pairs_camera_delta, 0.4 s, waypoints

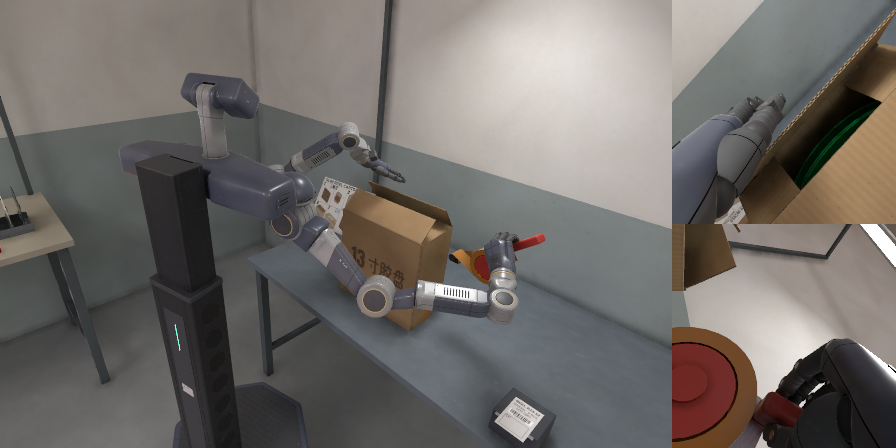R 483 71 1176, 69 -16 71, -41 -89 19, 16, tips 15 30 124, 20 61 125, 4 61 124, -12 60 122, -27 59 108. L 147 -113 1436, 0 88 48, -88 23 -42, 30, tips 55 -103 75, 27 -143 96, 4 -153 102, -18 -144 98, -40 -123 86. Base. Camera 996, 2 -89 -46

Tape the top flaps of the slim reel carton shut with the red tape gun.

R: position x=+0 y=-1 z=+0 rotation rx=+0.2 ry=-0.1 rz=+0.1 grip=-15 thumb thumb_x=+3 thumb_y=+30 thumb_z=-12 index index_x=+1 index_y=-13 index_z=-5 middle middle_x=+0 middle_y=-6 middle_z=-2 ring ring_x=+0 ring_y=-4 ring_z=-1 little little_x=-1 little_y=+0 little_z=+0 | L: position x=-11 y=+24 z=+2 rotation rx=-0.4 ry=-0.6 rz=+0.0 grip=-1 thumb thumb_x=+1 thumb_y=+0 thumb_z=+0 middle middle_x=+0 middle_y=+0 middle_z=+0 ring ring_x=+0 ring_y=+0 ring_z=+0 little little_x=+0 little_y=+0 little_z=+0 | base forward=+0 left=+0 turn_left=+0.0
